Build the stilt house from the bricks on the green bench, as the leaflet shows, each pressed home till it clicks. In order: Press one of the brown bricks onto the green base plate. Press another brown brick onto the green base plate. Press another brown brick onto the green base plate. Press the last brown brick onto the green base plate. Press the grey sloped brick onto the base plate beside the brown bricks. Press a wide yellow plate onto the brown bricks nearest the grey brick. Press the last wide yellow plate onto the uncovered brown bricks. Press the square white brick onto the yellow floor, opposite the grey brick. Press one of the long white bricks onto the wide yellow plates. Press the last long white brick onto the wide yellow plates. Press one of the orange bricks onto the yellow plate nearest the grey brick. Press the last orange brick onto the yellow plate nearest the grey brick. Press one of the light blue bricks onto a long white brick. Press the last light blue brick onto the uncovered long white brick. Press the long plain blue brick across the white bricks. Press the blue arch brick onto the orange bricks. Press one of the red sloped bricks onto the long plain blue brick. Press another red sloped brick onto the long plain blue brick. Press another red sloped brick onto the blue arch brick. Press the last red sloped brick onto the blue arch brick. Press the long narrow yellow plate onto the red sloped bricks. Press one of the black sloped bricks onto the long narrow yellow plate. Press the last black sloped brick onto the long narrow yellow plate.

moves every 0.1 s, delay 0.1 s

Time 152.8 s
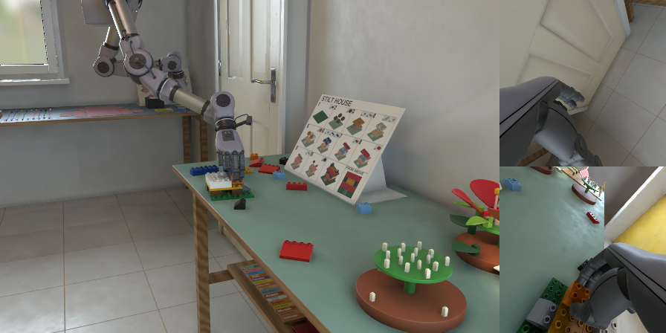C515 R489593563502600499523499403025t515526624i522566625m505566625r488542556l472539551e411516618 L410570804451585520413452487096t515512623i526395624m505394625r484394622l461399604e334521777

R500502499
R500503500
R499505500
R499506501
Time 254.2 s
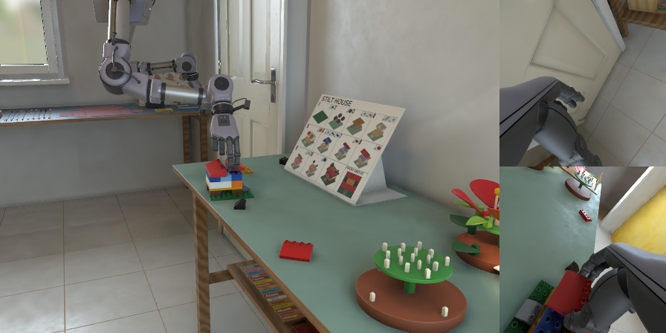C515 R486582562500600506519506402057t516511625i524583625m505583625r488543556l472540551e400522591 L431570775451585521413452488096t515512623i526395624m505394625r484394622l461399604e355521750

R497504500
R497503501
R498502501
R499502500
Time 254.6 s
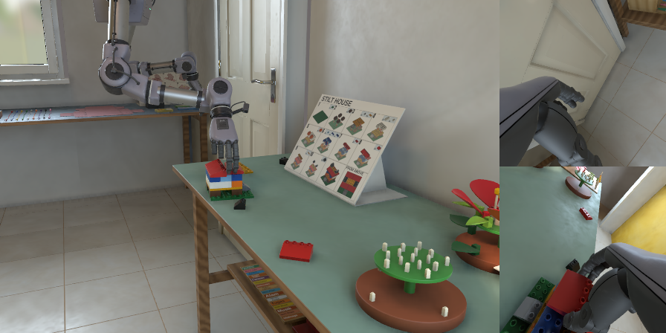C515 R485584562500600506519506402057t517511625i524583625m505583625r488543556l472540551e399522591 L431570775451585521413452488096t515512623i526395624m505394625r484394622l461399604e355521750

R499503500
R499504500
Rt503541489m500480496
R499504501
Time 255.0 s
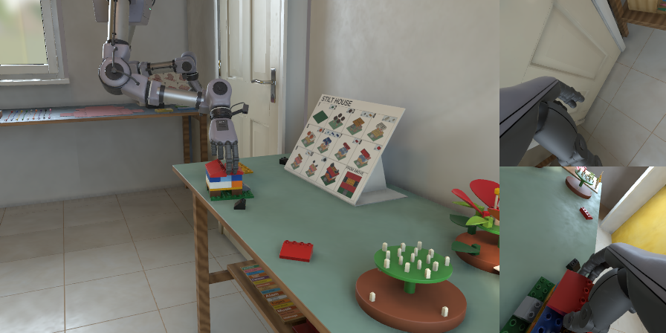C515 R485584561500600506519505402057t516510625i524583625m505583625r488543556l472540551e399522591 L431570775451585521413452488096t515512623i526395624m505394625r484394622l461399604e355521750

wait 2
R499502501
R499500500
R500498500
R500496500
R500496500
R500498500
